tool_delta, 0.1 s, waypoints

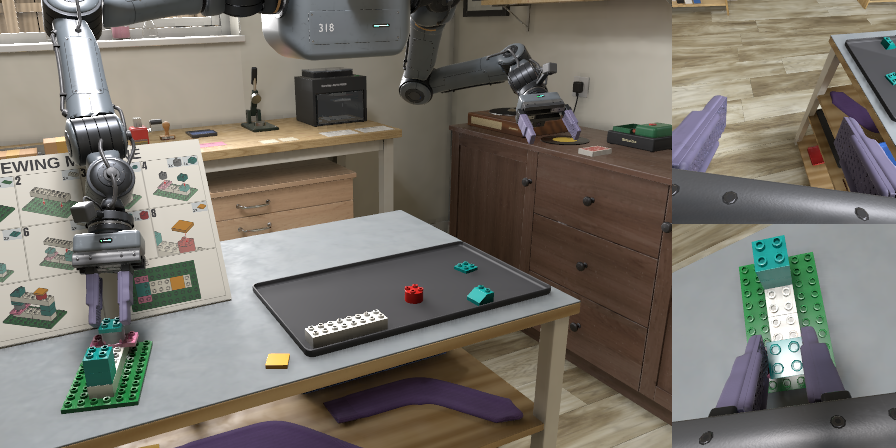R -338 400 795, 10 79 -61, -99 0 -16, 31. L 489 269 1392, 10 51 -85, -100 5 -9, 94. Base. Camera 471, -1 32 95, 100 3 0

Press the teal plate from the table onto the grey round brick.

R499500500501499500513 L500500500 B500500500
